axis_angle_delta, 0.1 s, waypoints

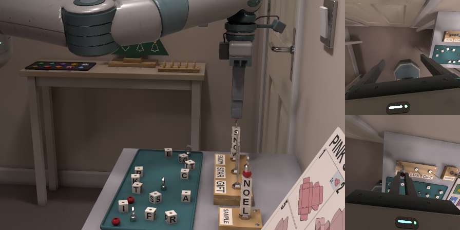R 727 -376 145, 0 0 -100, -17 -98 0, 15. L 691 -3 314, 0 0 -100, 0 -100 0, 128. Camera 485 -1440 468, 8 95 -29, 100 -9 0

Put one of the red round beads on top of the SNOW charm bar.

right position: 0.0 0.0 -1.6; rotation: -0.13 -0.45 -0.88 0.4; gripper: 0.0
left position: 0.0 0.0 0.0; rotation: -0.66 -0.75 -0.06 0.1
